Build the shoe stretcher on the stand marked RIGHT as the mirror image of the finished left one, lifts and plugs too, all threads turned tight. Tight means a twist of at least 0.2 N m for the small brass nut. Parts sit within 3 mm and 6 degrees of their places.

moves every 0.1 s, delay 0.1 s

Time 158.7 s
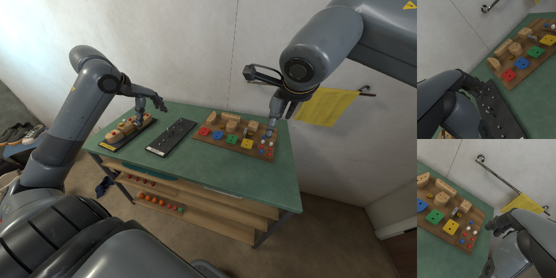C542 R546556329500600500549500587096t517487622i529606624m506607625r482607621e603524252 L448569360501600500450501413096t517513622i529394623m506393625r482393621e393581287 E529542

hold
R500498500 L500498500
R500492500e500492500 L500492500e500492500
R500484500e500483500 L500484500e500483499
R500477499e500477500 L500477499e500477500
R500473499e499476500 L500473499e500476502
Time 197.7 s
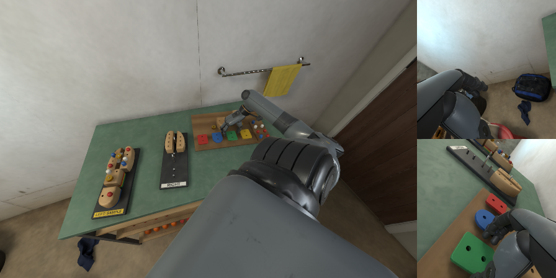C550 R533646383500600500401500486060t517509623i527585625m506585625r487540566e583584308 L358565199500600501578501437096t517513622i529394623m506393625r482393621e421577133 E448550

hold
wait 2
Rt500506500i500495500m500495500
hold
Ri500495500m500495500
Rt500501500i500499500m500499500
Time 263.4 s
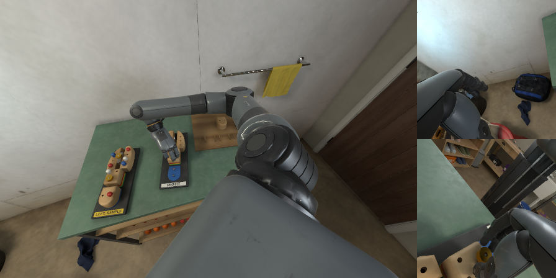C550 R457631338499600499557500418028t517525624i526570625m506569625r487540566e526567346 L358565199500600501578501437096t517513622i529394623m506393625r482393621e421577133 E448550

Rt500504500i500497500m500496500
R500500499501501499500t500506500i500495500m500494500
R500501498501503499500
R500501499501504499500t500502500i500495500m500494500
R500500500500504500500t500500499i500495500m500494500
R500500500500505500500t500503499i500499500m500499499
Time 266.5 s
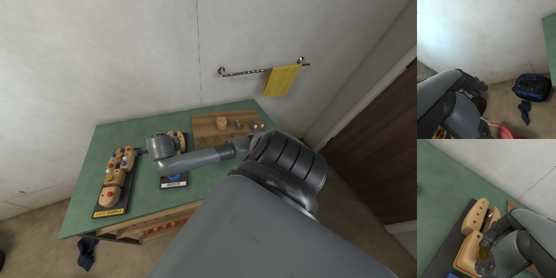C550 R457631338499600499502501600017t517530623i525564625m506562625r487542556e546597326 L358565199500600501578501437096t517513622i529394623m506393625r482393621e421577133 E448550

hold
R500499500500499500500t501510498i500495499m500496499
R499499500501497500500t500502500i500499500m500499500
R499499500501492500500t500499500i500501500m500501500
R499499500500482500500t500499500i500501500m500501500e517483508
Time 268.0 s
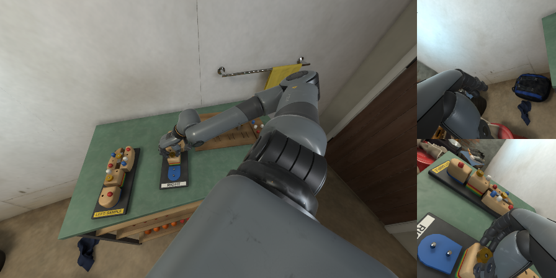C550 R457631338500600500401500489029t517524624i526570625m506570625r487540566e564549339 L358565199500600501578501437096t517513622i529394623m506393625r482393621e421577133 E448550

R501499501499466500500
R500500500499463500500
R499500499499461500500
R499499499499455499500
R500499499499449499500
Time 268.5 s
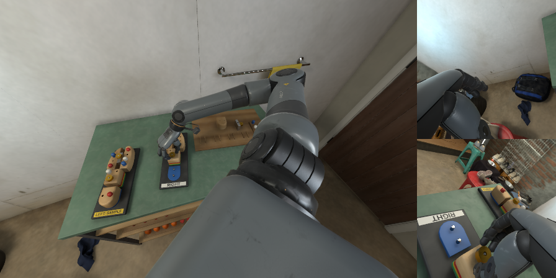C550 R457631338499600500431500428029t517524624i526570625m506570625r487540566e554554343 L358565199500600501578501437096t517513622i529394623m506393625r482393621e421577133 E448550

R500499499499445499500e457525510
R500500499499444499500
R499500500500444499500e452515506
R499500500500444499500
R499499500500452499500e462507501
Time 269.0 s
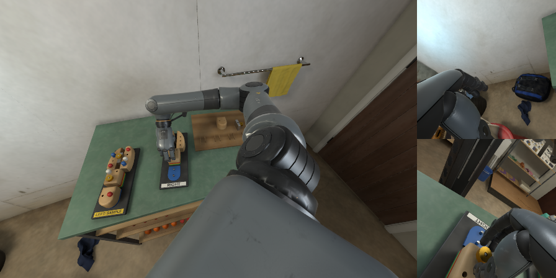C550 R457631338498600499525500403029t517524624i526570625m506570625r487540566e532564347 L358565199500600501578501437096t517513622i529394623m506393625r482393621e421577133 E448550

R500499499500463499500
R500500499501478499500
R500500500501491499500
R501500500500498499500
hold
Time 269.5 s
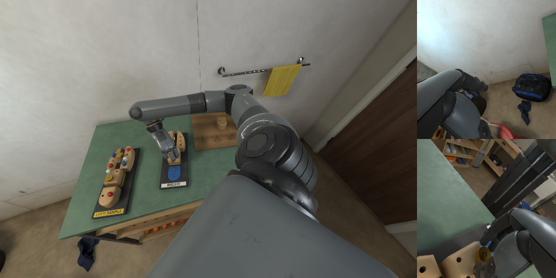C550 R457631338499600499558500418029t517524624i526570625m506570625r487540566e525566347 L358565199500600501578501437096t517513622i529394623m506393625r482393621e421577133 E448550

R500500500
hold
Rt500505500i500495500m500495500
R500500500500502500500
R500501500501503500500t500505500i499495500m500495500
R501501500501504500500t500500499i499494500m500494500
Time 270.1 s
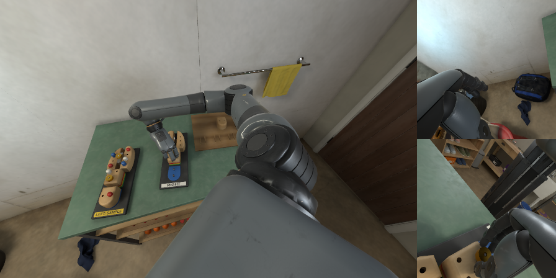C550 R457631338500600499556500417021t517528624i525566625m506565625r487540566e525566347 L358565199500600501578501437096t517513622i529394623m506393625r482393621e421577133 E448550

R501500500500504500500t500501500i500499500m500499500
R500500500500505500500t501508498i500497499m500497498r500501499
R500501501500510500500t501515496i500495498m500496497r500500497
R500501500500520500500t502517495i499493498m500493497
R500500500500530500500t502515496r500500497
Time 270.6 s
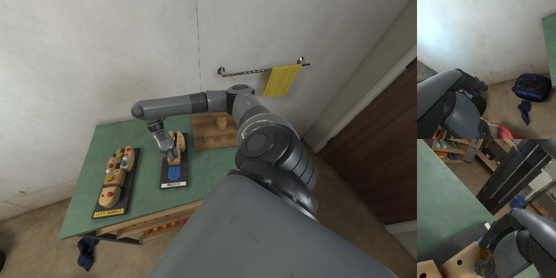C550 R457631338500600500544500410018t516530623i525564625m506564624r487540564e529565347 L358565199500600501578501437096t517513622i529394623m506393625r482393621e421577133 E448550

R500500499500541501500i499492498m500492497r500500497
R500500499500548501500r500500497
R500500500500551501500r500500497
R500500500500551500500r500500497
R500500500501551500500
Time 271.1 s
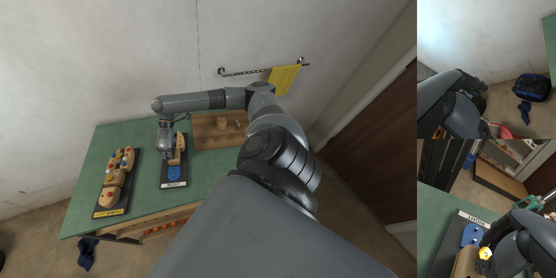C550 R457631338500600500464500407017t517530623i525563625m506564624r487540560e548560345 L358565199500600501578501437096t517513622i529394623m506393625r482393621e421577133 E448550

R500500501501552501500
R500501502501552501500r500501499
R500501503502550501500
R501502501503546501500
R500502500504546501500r500501499
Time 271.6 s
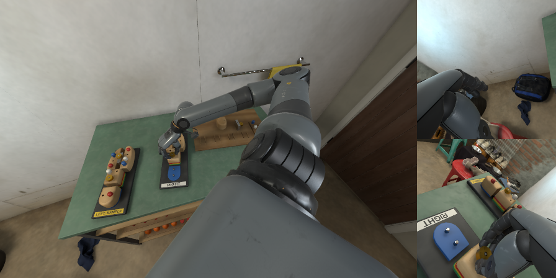C550 R457631338502600501404502473017t517530623i525564625m506564624r487541558e562548340 L358565200500600501578501437096t517513622i529394623m506393625r482393621e421577134 E448550

R499501500500554501500
R499500501498559502500
R499500501500557502500
R499500501502554501500
R499499502502553500500
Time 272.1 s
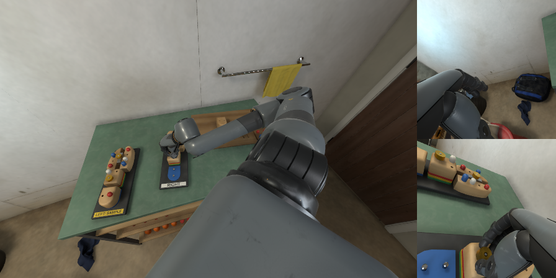C550 R457631338500600498423501564017t516530623i525563625m506564624r487542557e564572334 L358565199500600501578501437096t517513622i529394623m506393625r482393621e421577133 E448550

R500499502501553500500
R500499501501548500500
R500499501501539499500
R500499501501526499500
R501499500501512499500
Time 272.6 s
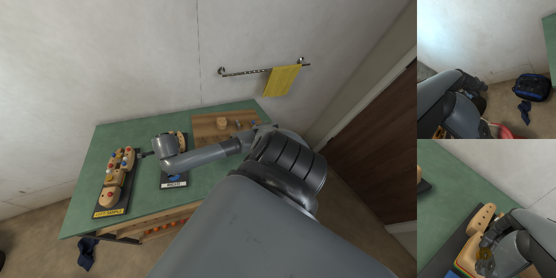C550 R457631338498600498495502600017t516530623i525563625m506563624r487542557e548595328 L358565199500600501578501437096t517513622i529394623m506393625r482393621e421577133 E448550

hold
hold
R500499501501498498500t501512497i500495498m500495498r500501500
R500499501501495498500t500504499i500498499m500498499
R500499501500485499500t500499500i500501500m500501500r500499500e513485508
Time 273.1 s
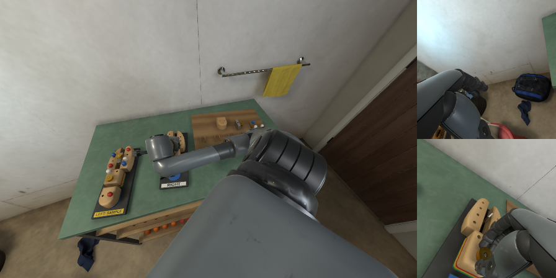C550 R457631338500600500499500600018t516529624i525563625m506564624r486542557e547595328 L358565199500600501578501437096t517513622i529394623m506393625r482393621e421577133 E448550

R501500501500473500500t500499500i500501500r500499500
R501500500500460500500t500499500i500502500m500502500
R502500500500450500500t500499499i500503500m500503500
R501500500500445500500t500497499i500504500m500504500e538439511
R501500499499444500500
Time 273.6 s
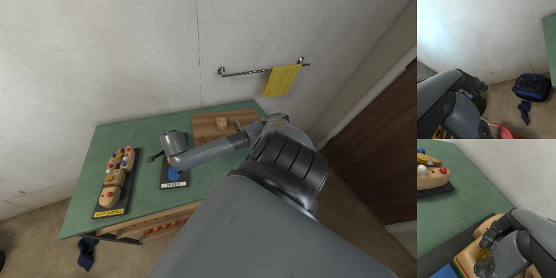C550 R457631338501600501438500579024t517526623i525566625m506566624r487542557e564573334 L358565199500600501578501437096t517513622i529394623m506393625r482393621e421577133 E448550

R501500499499447500500
R501500499499450501500i500502500r500499504
R500499500499455501500t500500501r500499505
R500499502499462501500i500501500m500501500r500500507
R500499503499467500500r500500506
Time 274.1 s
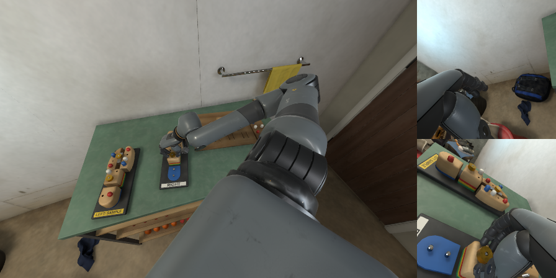C550 R457631338500600501400500500029t517523623i526569625m506569624r487541561e564549339 L358565199500600501578501437096t517513622i529394623m506393625r482393621e421577133 E448550

R501499502499467500500t500501500
R501499500499466500500
R500500499499464500500r500500501
R499499499499461500500
R499499499499454500500e472523510
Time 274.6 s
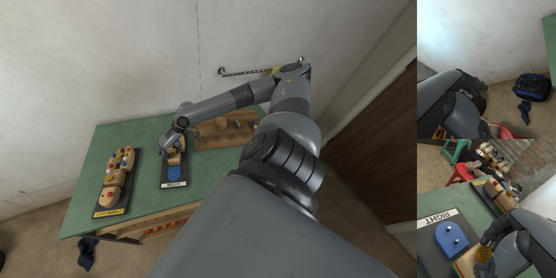C550 R457631338499600501419500441029t517524624i526570625m506569624r487541566e556551343 L358565199500600501578501437096t517513622i529394623m506393625r482393621e421577133 E448550

R499500499499448500500
R499500499499444499500
R499500500500443499500
R499499500500444499500e454513505
R500499499500447499500
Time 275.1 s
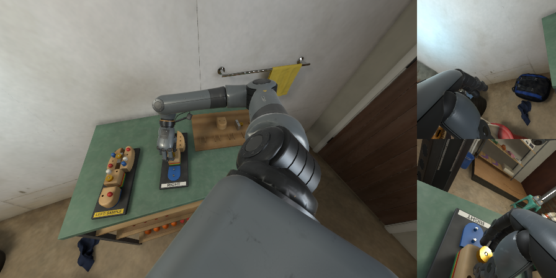C550 R457631338498600500503500400029t517524624i526570625m506569624r487541566e535563347 L358565199500600501578501437096t517513622i529394623m506393625r482393621e421577133 E448550

R500499499500456499500e467504501
R500500500500468499500
R500500500500483499500
hold
hold
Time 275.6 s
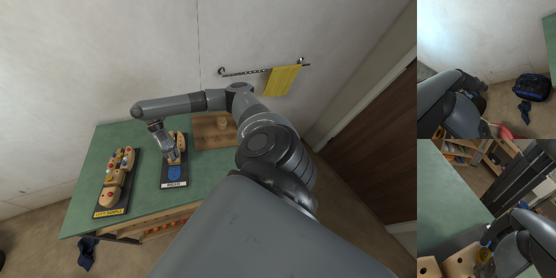C550 R457631338499600499557500418029t517524624i526570625m506569624r487541566e525564347 L358565199500600501578501437096t517513622i529394623m506393625r482393621e421577133 E448550

hold
Rt500504500i500496500m500497500
R499500500501501500500t500505500i500495500m500496500
R499500499501503500500t500505500i500495500m500496500
R500500499500504500500t500505500i500495500m500496500
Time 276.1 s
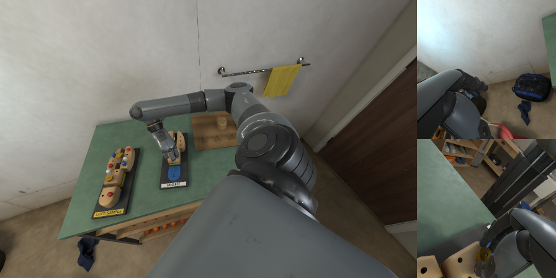C550 R457631338499600500556500417021t517528624i525565625m506566624r487541566e525564347 L358565199500600501578501437096t517513622i529394623m506393625r482393621e421577133 E448550

R501500500500504500500t500500499i500499500m500496500
R500501500500505500500i500501500m500495500
R500501500500509500500t501506498i500497499m500499499
R500500500500518500500t501512497i499494498m500498498r500500497
R501500500500529500500t501513497i499492498m500497498
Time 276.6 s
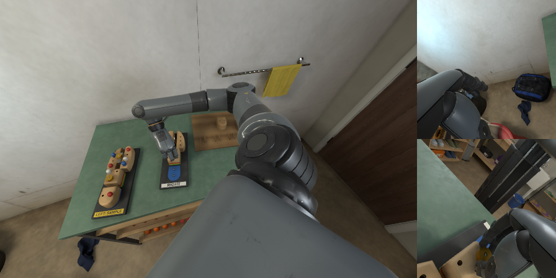C550 R457631338499600500541500409018t516529623i525565625m506564624r487541566e528564347 L358565199500600501578501437096t517513622i529394623m506393625r482393621e421577133 E448550

R501500500500541500500r500500497
R501500500500548500500t502511498r500500497
R500500500500551501500t503512497i499492498m500496499r500500497
R500500500501552501500t504514496i499491497m500495498r500500497
R500500500501552501500t503515496i499490497r500500497
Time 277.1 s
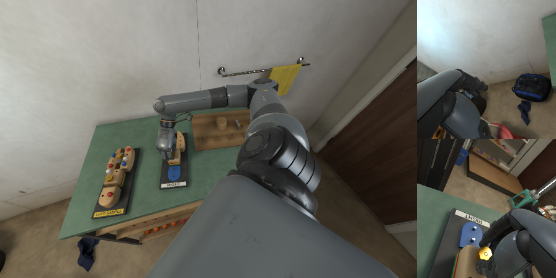C550 R457631338500600501457501410017t516531623i525565625m506563624r487541561e547558345 L358565199500600501578501437096t517513622i529394623m506393625r482393621e421577133 E448550

R500500500501551501500m500495498
R500500501501552501500r500501497
R500501502502550501500
R502503500503545501500
R502503500504544501500i499489497r500501499
